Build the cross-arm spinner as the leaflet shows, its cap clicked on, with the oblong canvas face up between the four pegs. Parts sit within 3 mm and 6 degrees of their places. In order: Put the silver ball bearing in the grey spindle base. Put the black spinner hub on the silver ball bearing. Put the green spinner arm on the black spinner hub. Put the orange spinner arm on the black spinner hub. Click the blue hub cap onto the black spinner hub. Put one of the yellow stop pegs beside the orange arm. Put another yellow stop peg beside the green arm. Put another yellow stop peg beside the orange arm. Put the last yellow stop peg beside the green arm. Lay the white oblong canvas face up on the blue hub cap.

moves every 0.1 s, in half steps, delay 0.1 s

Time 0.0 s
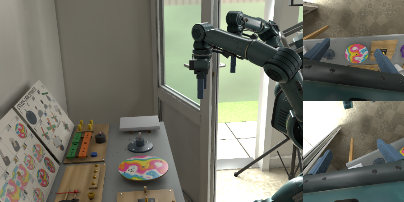C518 R583587624501600499478500402110e636553674 L541590551500600500478500402110e591555499

hold
B500502505
B499509516
B497517532
B495524545
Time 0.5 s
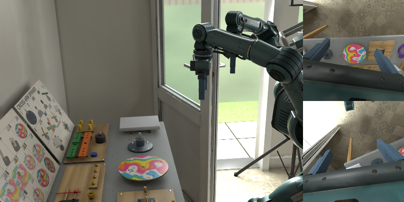C518 R581587619501600499481499402110e633553672 L542589545500600500481500402110e593555497

B494528554
B494530557
B494529556
B495526550
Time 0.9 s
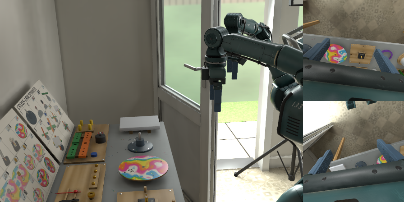C518 R575587593501600500497500400110e619553655 L548590514500600500497500400110e606555476

B496520538
B498511523
hold
hold
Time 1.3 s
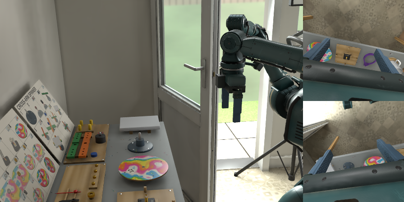C518 R574587577501600500507500400110e610553641 L555590495500600501507501400110e618555461

hold
hold
hold
hold
